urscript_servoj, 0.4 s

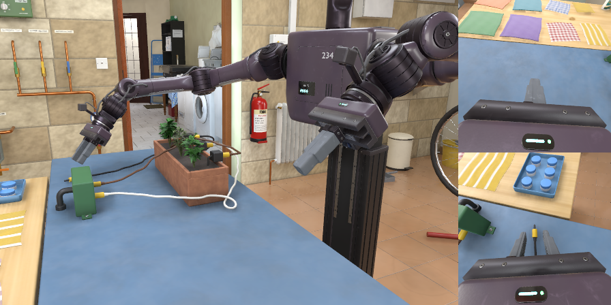R joints 52 64 -49 62 -47 -3 -111, 664 -528 891, 67 6 -74, 9 -100 0, 34. L joints 118 84 -109 116 -48 -8 -75, 578 324 1060, 74 -20 -64, -26 -97 0, 0. Torso joints 696. Base. Camera 990 655 1222, -61 -75 -27, -78 63 0
servoj([0.9107, 1.1246, -0.8542, 1.0761, -0.8192, -0.0512, -1.9391]) # right
rq_move(176) # right
servoj([2.0532, 1.4672, -1.9102, 2.0229, -0.8359, -0.1456, -1.3126]) # left
rq_move(255) # left
set_torso([0.696])
set_base([0.000, 0.000, 0.0000])

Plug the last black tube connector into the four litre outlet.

servoj([0.9072, 1.1106, -0.8602, 1.0592, -0.8040, -0.0514, -1.9482]) # right
servoj([2.0535, 1.4680, -1.9100, 2.0238, -0.8362, -0.1457, -1.3126]) # left
rq_move(254) # left
set_base([0.000, 0.000, 0.0001])
